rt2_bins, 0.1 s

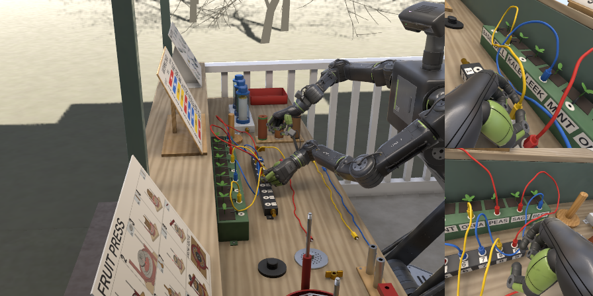R 506 -242 152, 28 37 -89, 81 -59 0, 12, tips 17 28 107, 17 66 108, 6 43 74, -10 40 66, -21 39 59. L 599 -38 63, 79 -30 -53, -36 -93 0, 2, tips 19 -35 106, 18 -58 108, 7 -46 62, -10 -44 56, -23 -42 51. Base. Camera 811 1560 886, -4 -92 -40, -100 5 -2

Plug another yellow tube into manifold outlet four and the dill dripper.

0 128 128 128 128 128 128 223 128 128 128 128 128 128 128 128 128 128 128 128 128 128 128 128 128 126 129 127 128 255 128 128 128 128 128 128 128 128 128 128 128 128 128 128 128 128 128 128
